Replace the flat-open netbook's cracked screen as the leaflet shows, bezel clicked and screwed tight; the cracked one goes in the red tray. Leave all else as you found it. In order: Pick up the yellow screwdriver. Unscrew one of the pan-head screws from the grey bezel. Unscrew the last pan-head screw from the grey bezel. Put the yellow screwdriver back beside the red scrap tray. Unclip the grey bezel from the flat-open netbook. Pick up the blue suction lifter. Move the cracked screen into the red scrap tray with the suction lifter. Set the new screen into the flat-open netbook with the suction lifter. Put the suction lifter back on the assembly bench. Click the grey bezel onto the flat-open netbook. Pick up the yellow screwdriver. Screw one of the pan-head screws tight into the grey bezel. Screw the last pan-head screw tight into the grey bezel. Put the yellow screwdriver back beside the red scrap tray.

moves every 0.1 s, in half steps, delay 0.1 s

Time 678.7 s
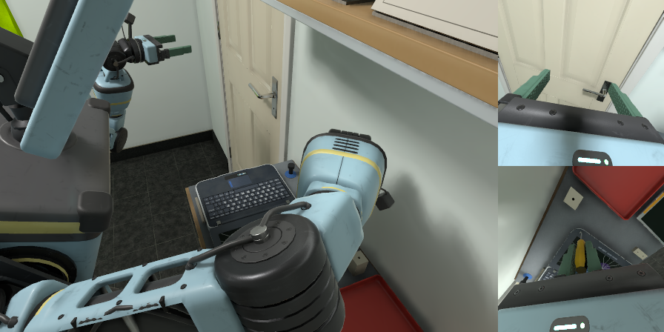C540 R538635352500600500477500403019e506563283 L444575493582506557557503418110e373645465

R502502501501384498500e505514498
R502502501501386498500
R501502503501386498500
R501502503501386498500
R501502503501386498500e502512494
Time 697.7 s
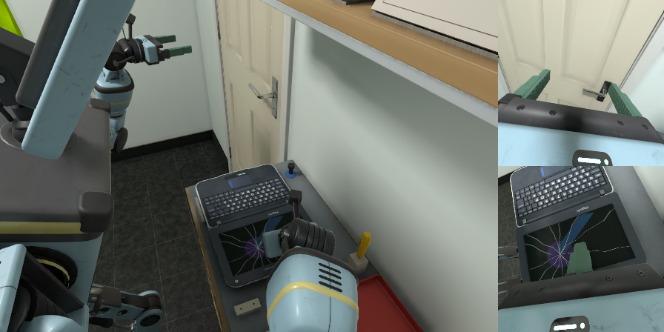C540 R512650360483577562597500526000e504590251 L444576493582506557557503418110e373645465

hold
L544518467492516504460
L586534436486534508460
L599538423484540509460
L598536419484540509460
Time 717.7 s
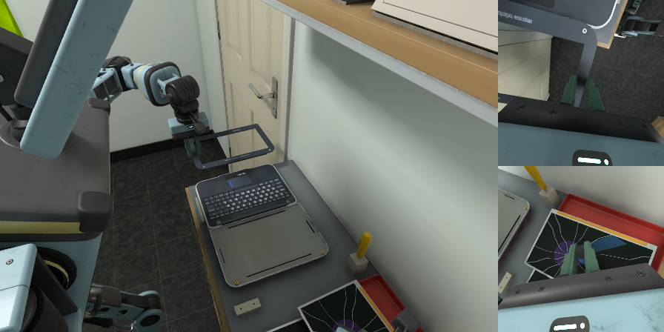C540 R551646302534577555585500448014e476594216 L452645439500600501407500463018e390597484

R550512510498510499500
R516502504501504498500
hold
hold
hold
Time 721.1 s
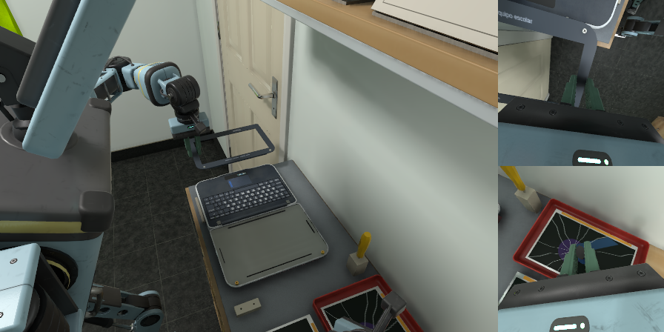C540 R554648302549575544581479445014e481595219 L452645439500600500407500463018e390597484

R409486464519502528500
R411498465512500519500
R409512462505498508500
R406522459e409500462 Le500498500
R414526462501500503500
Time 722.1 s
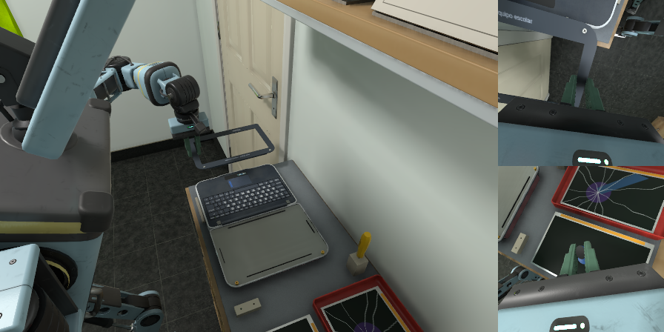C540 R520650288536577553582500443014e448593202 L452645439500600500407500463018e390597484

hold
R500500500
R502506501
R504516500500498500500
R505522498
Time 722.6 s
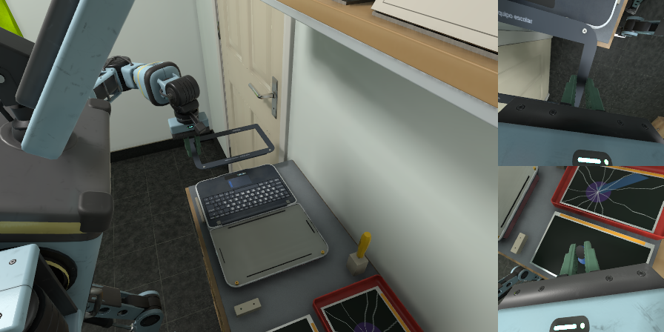C540 R520650287536577553582500443014e448593202 L452645439500600500407500463018e390597484

R503518499
R500510500
hold
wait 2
R500502500
R500494500
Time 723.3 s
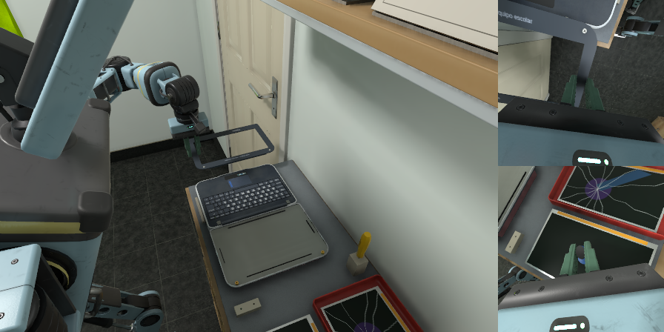C540 R521653287536577553583500444014e449593203 L451645439500600500407500463018e390597484

R500486500500500500500
R500476500
R497470501
R499468502
R500480500
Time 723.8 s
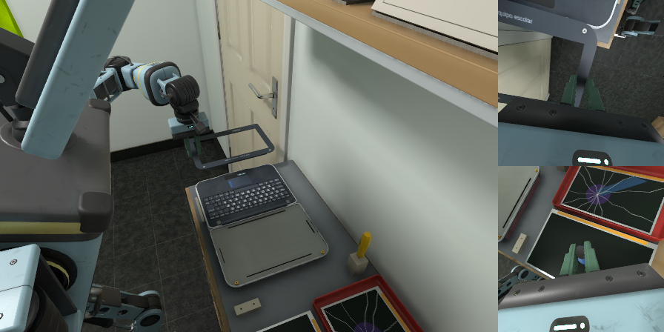C540 R521648287536577553583500444014e448593202 L452645439500600500407500463018e390597484

R500492500
hold
hold
R494496540500480500500
R487492582500460500500
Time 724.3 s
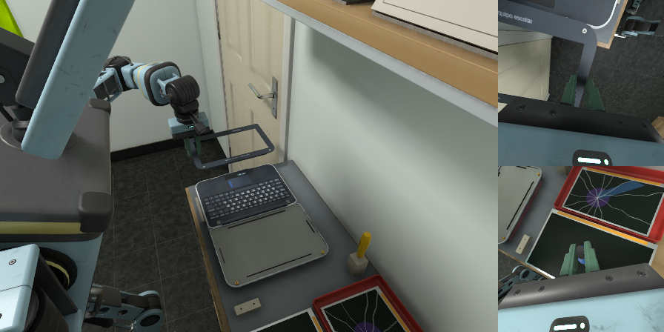C540 R520646288535577554584500445014e447592202 L452645439500600500407500463018e390597484

R486490597500452500500
R486488595500452500500
R484488594500452500500
R483490592501452498500e589496554
R483492594501452498500e587492560
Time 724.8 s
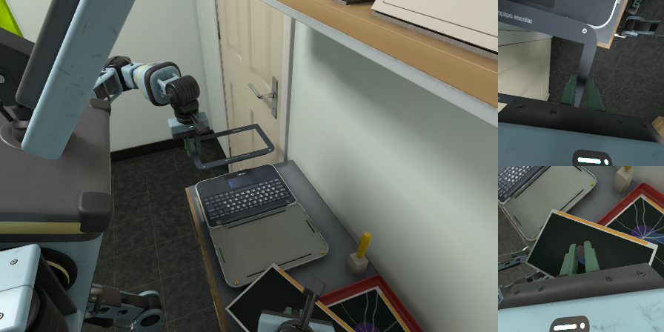C540 R516644315507577564599500488014e469594211 L452645439500600501407500463018e390597484

R485492588500454500500
R484496584500454500500
R483498581502452501500
R481502576500452500500
R480504572501454498500
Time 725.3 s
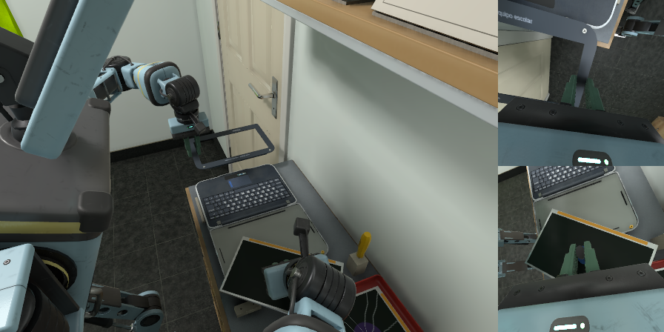C540 R511643336481576562596501529014e492594230 L452645439500600501407500463018e390596484

R483506570501454498500e552504585
R481508568500454500500
R481508568500454500500
R483510564500454500500
R484516554500460500500
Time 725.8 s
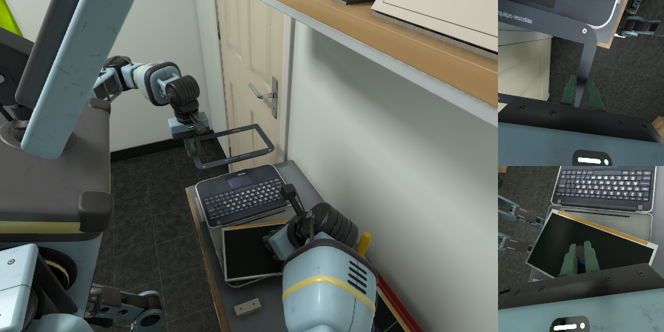C540 R505645357453576545570501572014e506596255 L452645439500600501407500463018e390596484

R485522539500470500500
R491516520500484500500
hold
hold
hold
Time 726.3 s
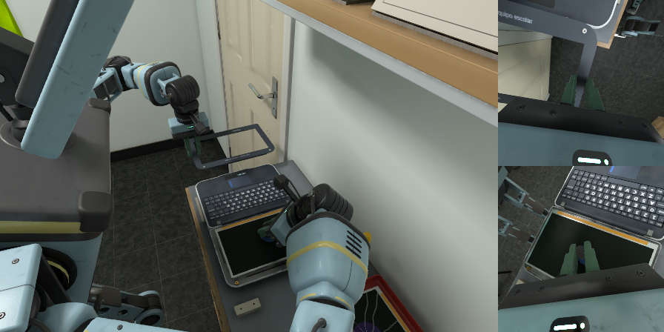C540 R503649364446576535555501583014e509600270 L452645439500600500407500463018e390596484

hold
R501502498
R500506496
R500508496500502500500
R501506498
R500506500
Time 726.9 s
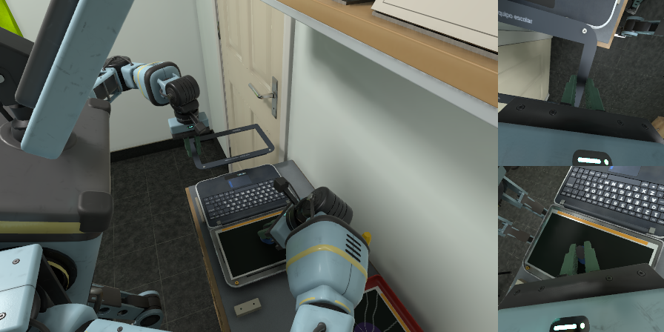C540 R503650364446576536556501583014e509600270 L452645439500600500407500463018e390596484

R500506500
hold
hold
R500494500
R502484501
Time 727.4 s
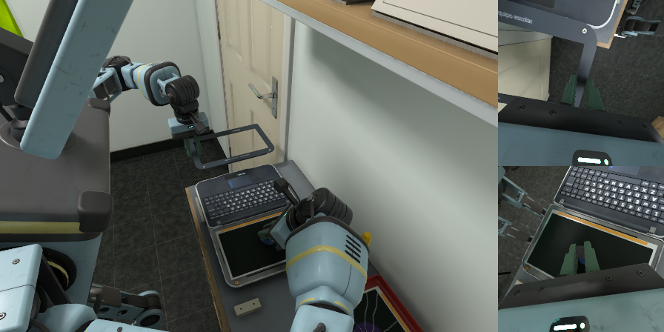C540 R503650364446576536556501583014e509600270 L452645439500600500407500463018e390596484

R502484501
hold
hold
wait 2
R500504500502500501500
R497508501
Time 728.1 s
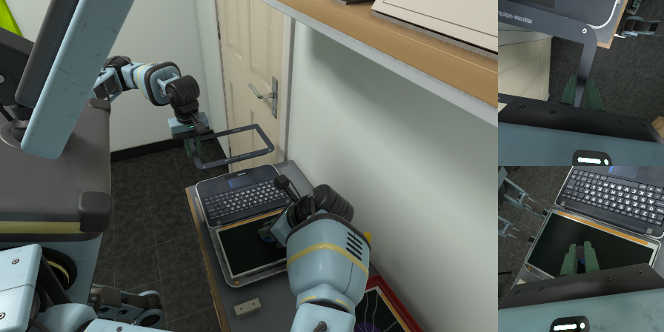C540 R503648364446576536556501583014e509599270 L452645439500600500407500463018e390596484

R497508501
R498506499
R498506499
R500506500
hold
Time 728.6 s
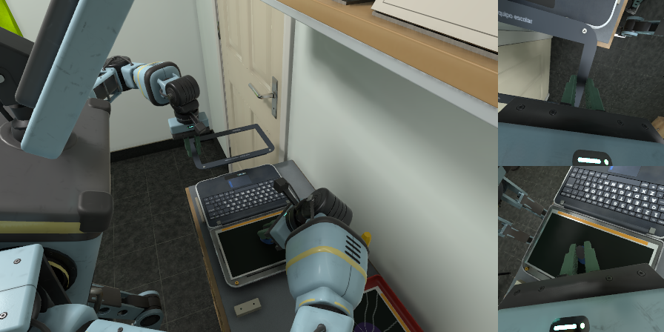C540 R502650364446576536556500583014e509601269 L452645439500600500407500463018e390596484

hold
R499498497514500492500e496500477
R498496495528498483500
R496496492532500478500
R496496494529500479500
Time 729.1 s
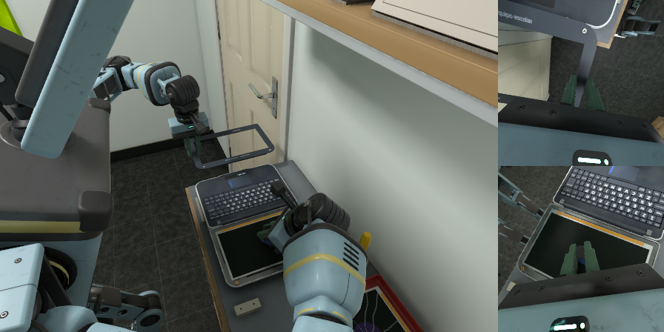C540 R502650364450575543555489583014e508601265 L452645439500600500407500463018e390596484

R497490497519500488500
R498482499
R500476500
R500470500
R500478500
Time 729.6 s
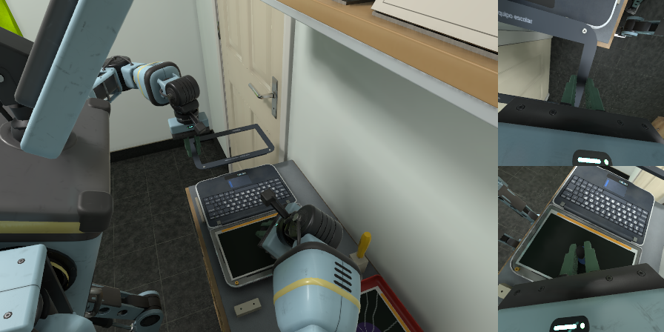C540 R502647363457572554554472580014e506602257 L452645439500600500407500463018e390596484

hold
hold
hold
R510500531499520504500e505490515
R521498563497542508500e512484532
R526496575498550510500e512484536
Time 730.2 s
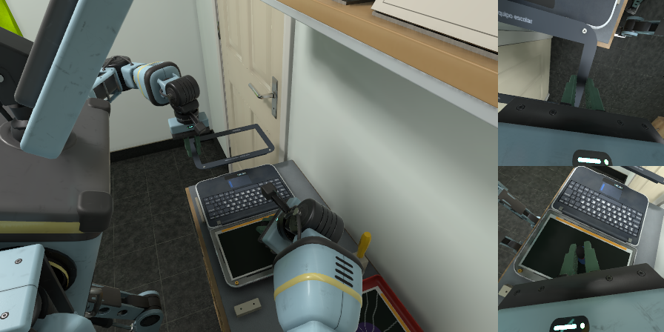C540 R503644365459572556559474577014e507600258 L452645439500600501407500463018e390596484

R526498575498550510500
R526496574498550510500
R526498574498552510500
R527498572499550508500
R527498572499550508500
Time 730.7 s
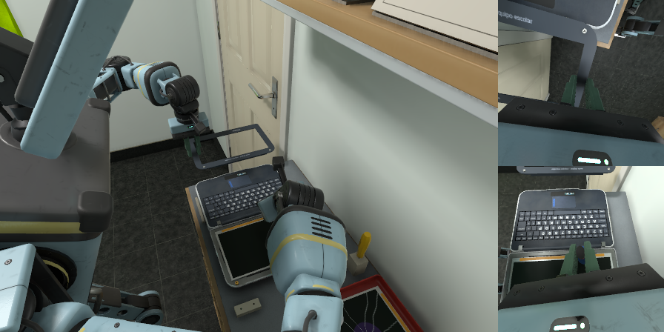C540 R509643386482571568589483541014e510595271 L452645439500600501407500463018e390596484

R527498572498552510500
R527498572497550509500
R528498570497550509500
R528498568497552509500e490482586
R528498570498552510500e485488588
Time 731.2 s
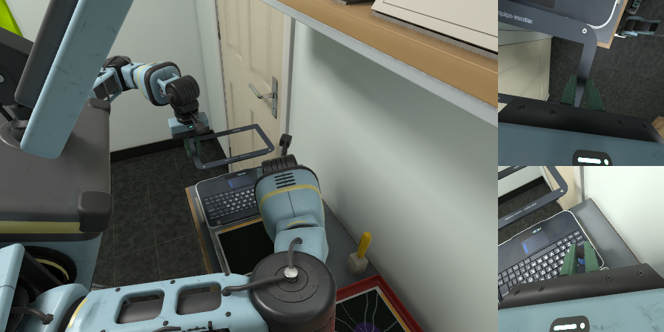C540 R516643405509573568600491496014e510587291 L452645439500600501407500463018e390596484

R526498567499550508500
R526500567497552509500
R528502568497550509500
R533512566498534506500
R536528558499516502500
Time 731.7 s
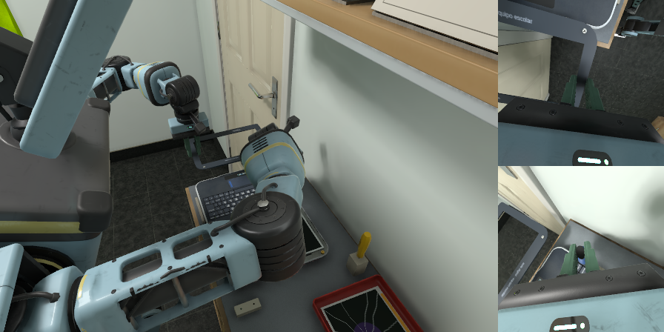C540 R524643424532576556587499451014e504587317 L452645439500600501407500463018e390596484

R525548535500506500500
R510562512501502498500
R502554501
R500536500
R500518500
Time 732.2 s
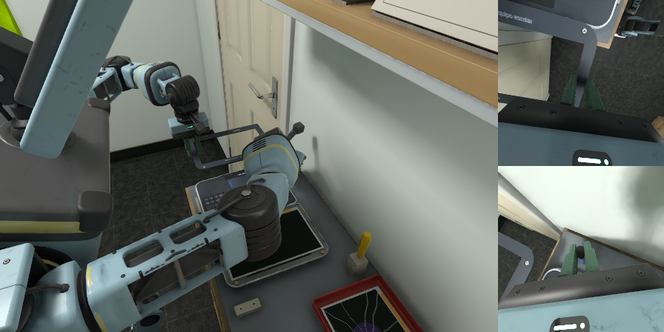C540 R528655433536576554583500445014e498596328 L452645439500600500407500463018e390596484

hold
hold
hold
R500500500500500500530
hold
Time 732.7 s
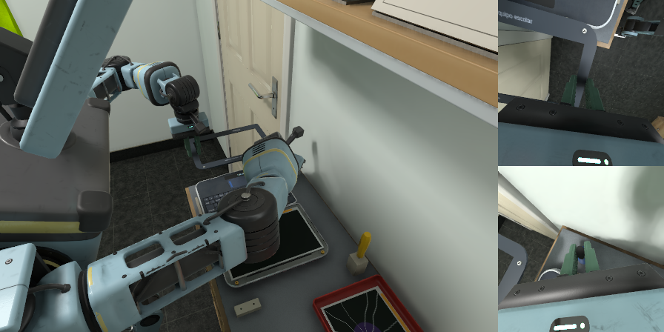C540 R528657433536576554583500445014e497598328 L452645439500600500407500463018e390596484

hold
hold
hold
hold
R493484491
R482456474
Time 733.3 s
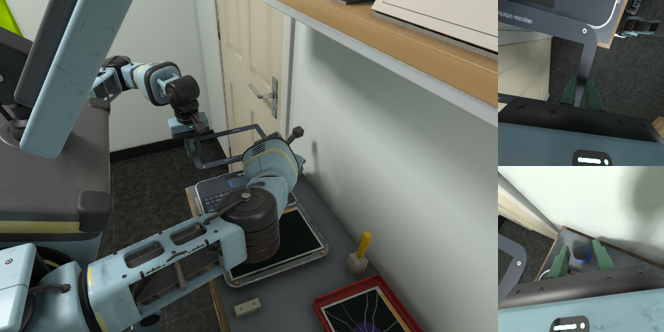C540 R528657433536576554583500445044e497598328 L452645439500600500407500463018e390596484

R476436461e527444457
R474434454
R481448442499498502500
R493464425499494502500
R502478409500492500500
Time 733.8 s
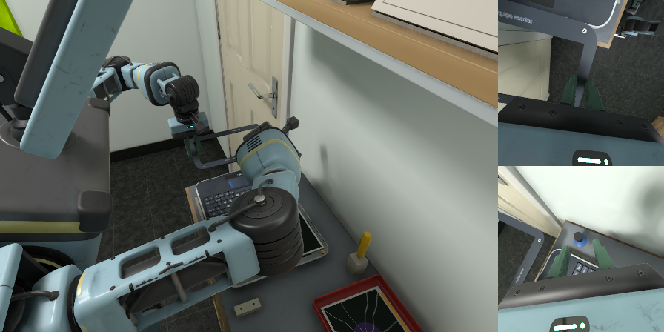C540 R523642420535576554584500446044e504585315 L451645439500600500407500463018e390596484

R507484400500492500500e523476396
R508486396499490502500
R506488396499490502500
R508490396499490502500
R508488396500490500500e494488389
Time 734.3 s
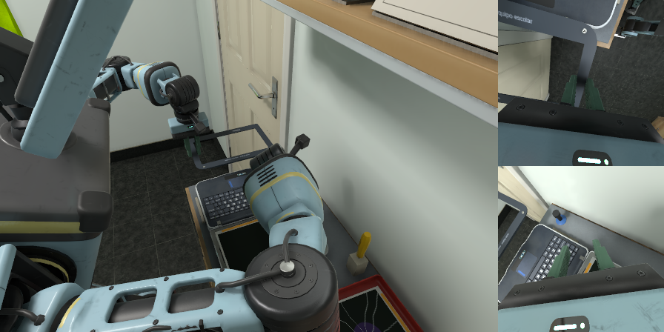C540 R525638392531576557588500453044e510581287 L452645439500600500407500463018e390596484

R508488396500490500500e486484395
R509488395500490500500
R508490396499492502500
R508490396497492501500
R508488396498490499500e459502402
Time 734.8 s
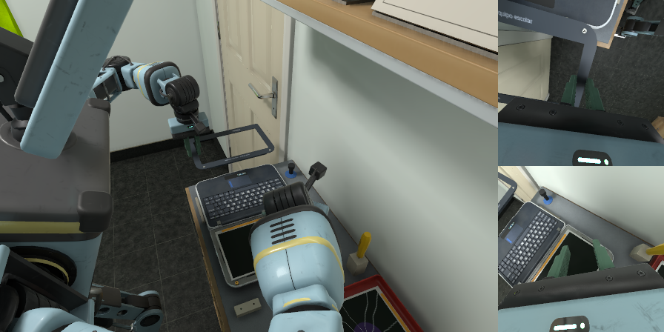C540 R528635363526576559592500461044e505579257 L452645439500600500407500463018e390596484

R509488399500490500500e454506406
R507490422502492501500e462510430
R502496465
hold
R501500503
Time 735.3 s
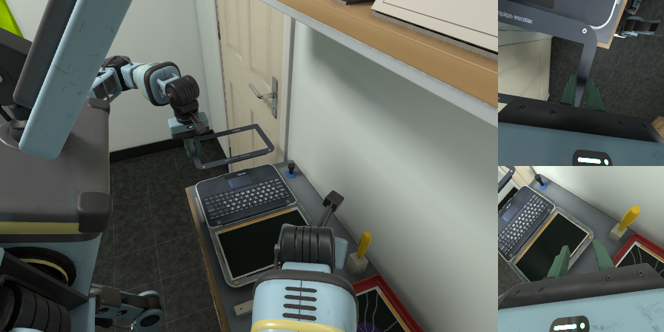C540 R530632344522576561594500467044e496581237 L451645439500600501407500463018e390596484

hold
L507500481
L517500449
L524502428
L526502422
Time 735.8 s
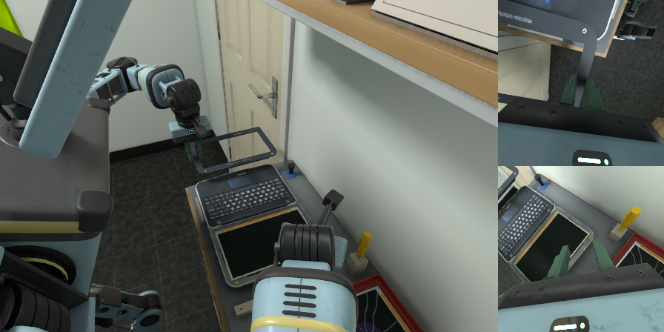C540 R530632345522576561594500467044e496581237 L453645434500600500407500463018e396597484

L525502420
L525502420
L525504422
L525504422e582502458
L526502422
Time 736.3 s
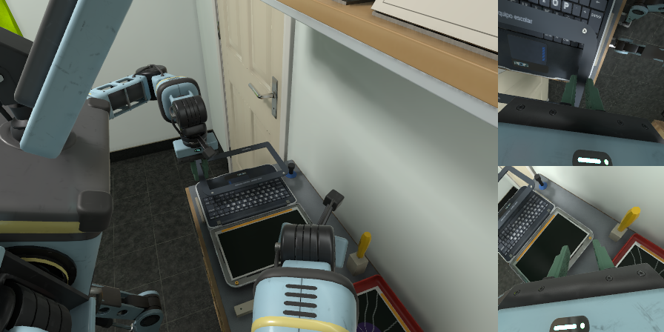C540 R530632345522576561594500467044e496581237 L461646410500600500407500463018e420601476

L526500422
L525502420
L525502420
L526502422
L526502422
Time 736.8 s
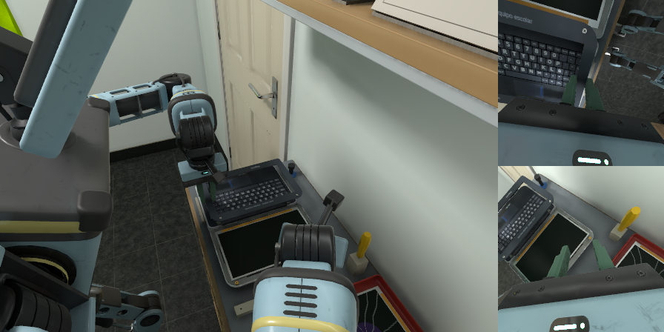C540 R530632345522576561594500467044e496580237 L469647388500600500407500463018e441602461

L526502422
L526502422
L524504424
L521506431e536496437
L518510440
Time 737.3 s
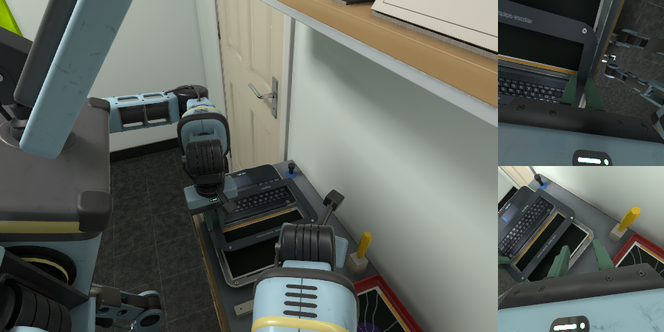C540 R530632345522576561594500467044e496580237 L476648367500600500407500463018e456603441

L514516452
L507514469
L503508486
hold
hold
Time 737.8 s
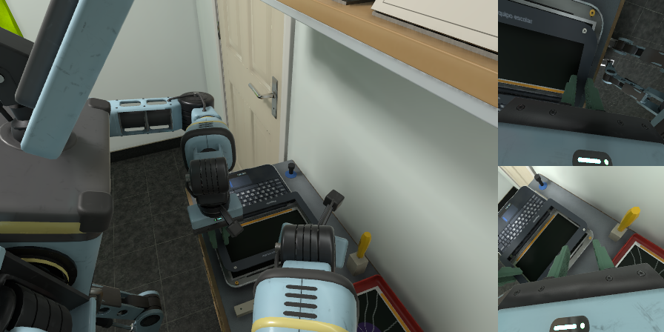C540 R530632345522576561594500467044e496581237 L479651357500600500407500463018e460604431

hold
hold
L500500487
L503502474
L505504470
L505506476
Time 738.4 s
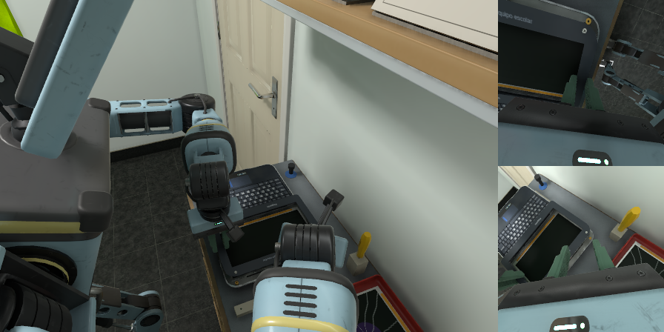C540 R530632345522576561594500467044e496581237 L479651355500600500407500463018e461604429

L503510486
L500514496
L500514500
L500512500
hold
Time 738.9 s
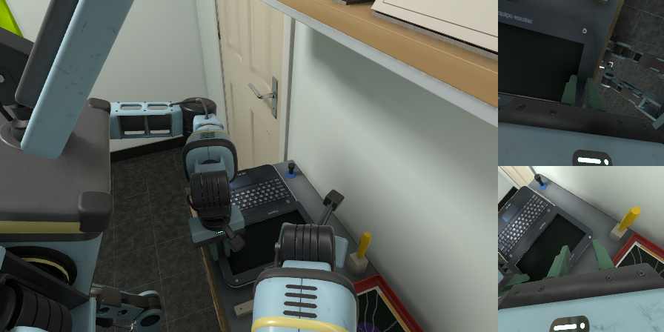C540 R530632345522576561594500467044e496581237 L480654351500600500407500463018e462605426

L500502500
hold
hold
L500502500500500500510
hold
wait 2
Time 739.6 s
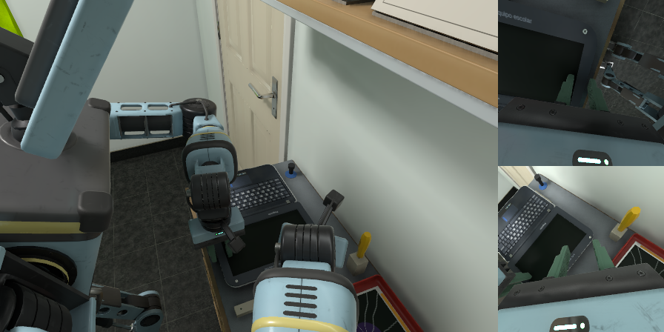C540 R530632345522576561594500467044e496581237 L480655351500600500407500463028e462606426

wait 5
L498498499
hold
L500500500
hold
R502504507500500500460 L500498500
R506520536500500500460 L500490500
R511536568498500499460 L499482502500500500473
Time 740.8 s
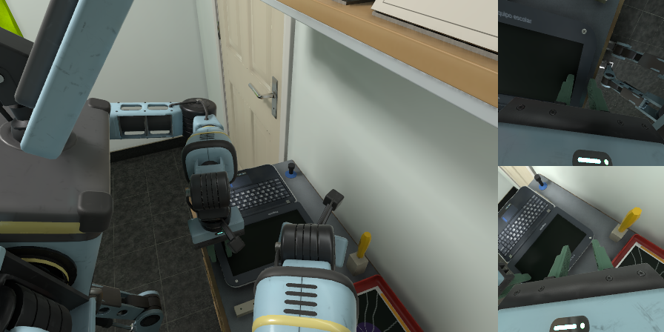C540 R530633346522576561594500467034e496581237 L479654351500600500407500463028e462606425

R514542584e544506582 L501488503
R515542587e539506585
R514542584e534512587
R514542578e527518582
R510540555
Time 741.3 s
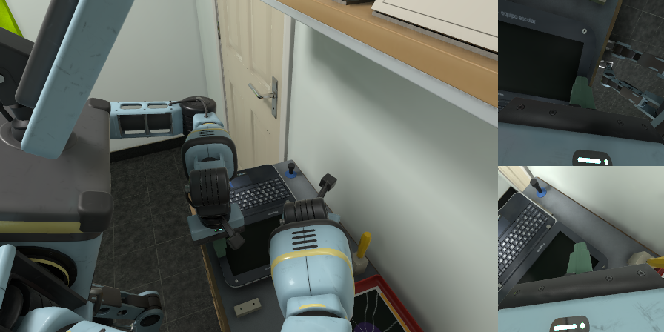C540 R533644367522577560594500467000e507583259 L480652351500600500407500463000e462604426

R505538527 L500500500
R502524507
hold
hold
hold
R500504500 L500504500
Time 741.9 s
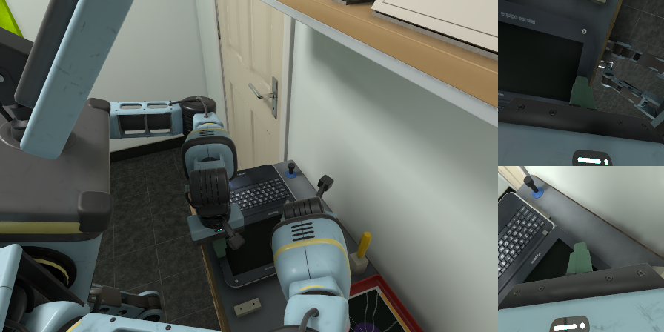C540 R534651375522577561594499467000e509587267 L480652351500600500407500463000e462604426

R500508500 L500508500
R500510500 L500512500
R500510500 L500510500
L500506500
hold
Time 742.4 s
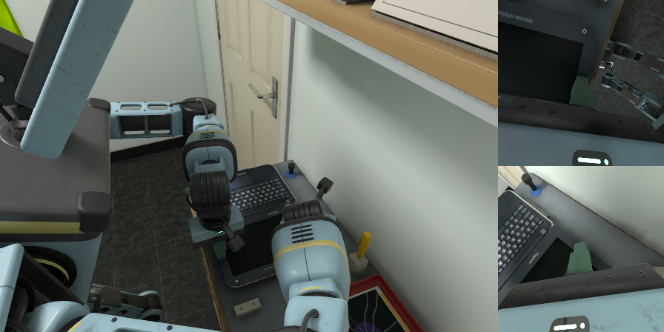C540 R534653375522577561594499467000e509588267 L480654351500600500407500463000e462605426

hold
R500504500 L500506500
R500506500 L500510500
R500508500 L500514500
R502512501499500502500 L500516500
R502514501 L500516500
R500514500
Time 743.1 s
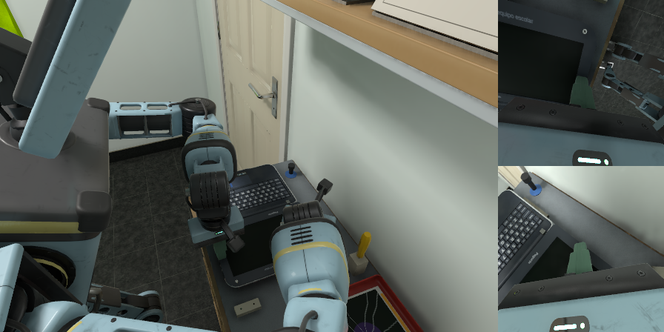C540 R534654375522576561594500467000e509589267 L480654351501600500407501463000e462606426

hold
hold
hold
R500478500 L499482502
R501444498497498501540e496466492 L500450506500498500531
R502426490494482500500e493452489 L507440522496488494500
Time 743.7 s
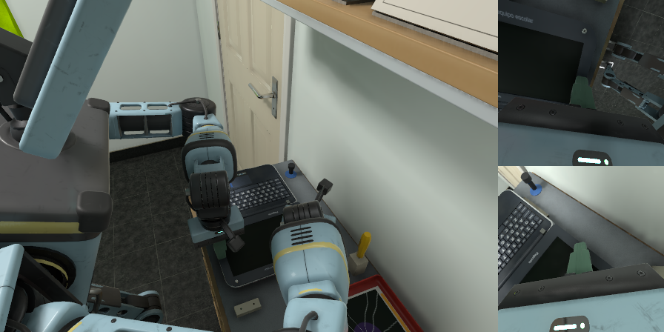C540 R534654374522576561594500467000e509588267 L480654351501600500407500463000e462605426

R498434478485464499500e493462489 L511452540490478488500
R500442470480452497500e497494490 L515470557485472484500
R500448466477444498500e501508498 L520480567483468481500
R500452460477438498500e502494511 L523484570483464481500
R499448457477434498500e502482522 L522484572484462481500
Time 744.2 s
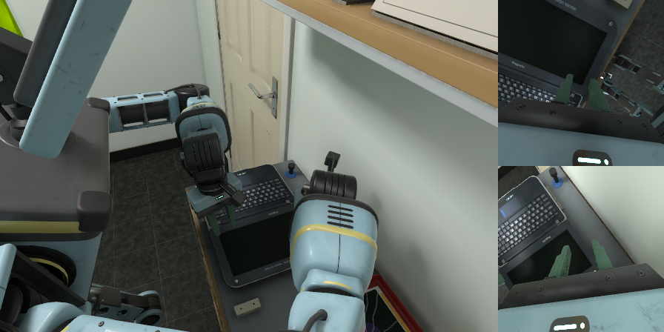C540 R534635368503584553600496501040e508582265 L483641364514599491417507444031e456601441

R503452458476432495500 L521484576482462479500
R510466461477432494500 L522482579482464479500
R517480466481434487500 L524482579482464479500
R524490468487432483500 L524482579482462479500
R531498469491432479500 L523482577482462479500
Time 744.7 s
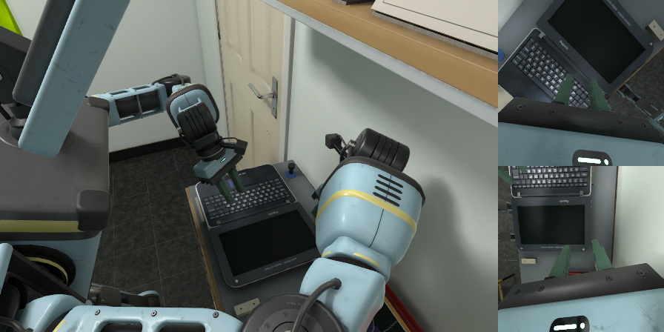C540 R536624357481594530579497561040e509578272 L489636385538591484444509418031e439603462

R532504471491432479500 L524480579482462479500
R533506474491432479500e498486523 L523480581482462479500
R534506476493432478500e498482518 L522482580482462479500
R535504474493432478500 L515486557488474485500e452502525
R535504475491434479500 L507492522496490494500
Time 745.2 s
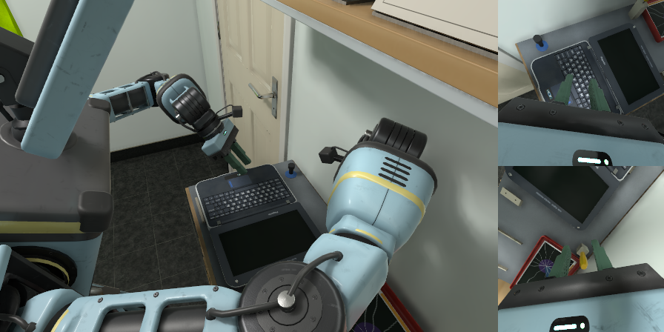C540 R545624350486598511525493597040e509576279 L495631407561579488479501402031e420607475

R535506475491434479500
R534510476492434480500
R525502484495452485500
R511500493
hold
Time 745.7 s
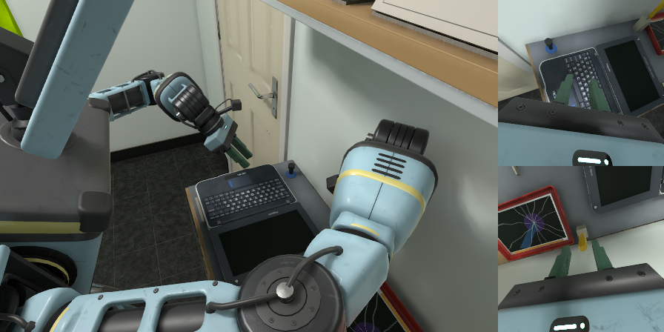C540 R554625344500600500467500594040e509575280 L496630410563577489483500401031e417606476

R500500500500500500500
hold
hold
R506516507
R511532510501500498500
R510548508
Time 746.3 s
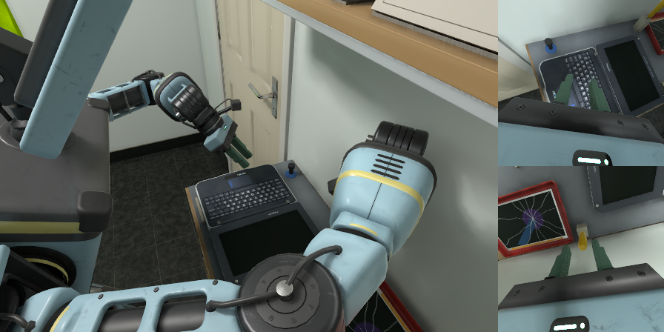C540 R555628344500600500465500594040e509576281 L496630410563577489483500401031e417606476

R505554504
R502560501
R500558500
R500536500
hold
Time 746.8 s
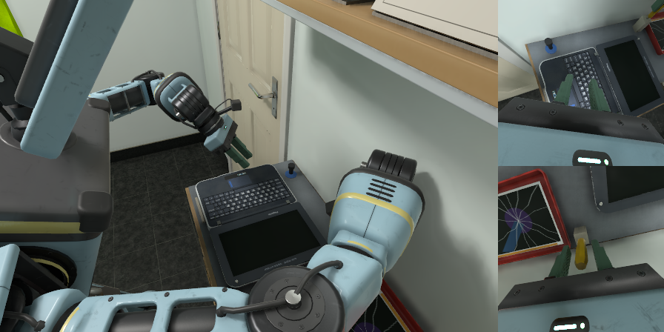C540 R556642345501600500465500594040e510583281 L496630410563577489483500401031e417606476

hold
R500498500500500500460
R500500500
hold
hold
